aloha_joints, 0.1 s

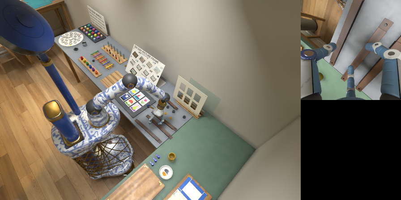R joints 20 47 -4 92 -11 63 -24, 425 -213 901, -41 -5 -91, 90 12 -42, 76, tips 0 -46 146, 40 23 146, -40 23 147. Torso joints 585. Base. Camera -4 -799 2186, 33 49 -81, 83 -56 0
[0.356, 0.815, -0.067, 1.611, -0.186, 1.097, -0.424, 0.53, 0.000, -0.046, 0.146, 0.040, 0.023, 0.146, -0.040, 0.023, 0.147, 0.585, 0.000, 0.000, 0.000]

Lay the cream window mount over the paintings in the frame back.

[0.356, 0.815, -0.067, 1.611, -0.186, 1.098, -0.424, 0.53, 0.000, -0.046, 0.146, 0.040, 0.023, 0.147, -0.040, 0.023, 0.147, 0.585, 0.013, -0.055, 0.000]
